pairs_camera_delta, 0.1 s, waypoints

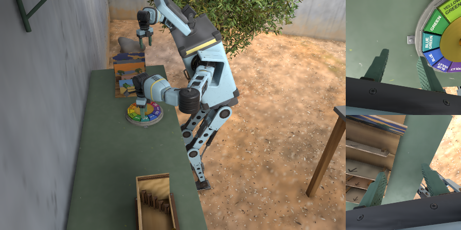R -192 -498 2032, 1 79 61, 79 -38 48, 62. L -160 -12 1582, 0 79 61, 14 -61 78, 50. Base. Camera 1071, -1 -80 -61

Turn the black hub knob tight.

R: position x=+0 y=+0 z=+0 | L: position x=+7 y=+29 z=-54 rotation rx=-0.2 ry=-0.3 rz=-0.2 | base forward=+0 left=-1 turn_left=+0.0
